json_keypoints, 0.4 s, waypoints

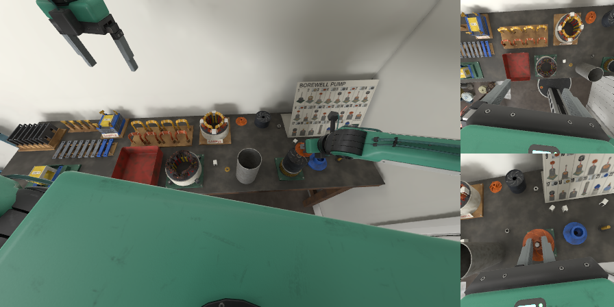R 512 -234 220, 49 14 -86, 27 -96 0, 19. L 460 385 526, 0 0 -100, 0 -100 0, 110. Base. Camera 120 12 749, 49 9 -86, 18 -98 0
{"right": {"points": [453.5, -250.7, 323.0, 506.9, -215.2, 219.7, 517.6, -252.5, 219.7]}, "left": {"points": [460.1, 385.3, 645.5, 460.0, 320.0, 525.7, 459.9, 450.0, 525.4]}, "base": [0.0, 0.0, 0.000]}

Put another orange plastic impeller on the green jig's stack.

{"right": {"points": [453.6, -250.3, 315.6, 508.4, -219.5, 212.4, 516.4, -247.4, 212.4]}, "left": {"points": [459.9, 385.3, 645.5, 460.0, 320.1, 525.6, 459.8, 450.1, 525.4]}, "base": [0.0, -0.2, 0.000]}
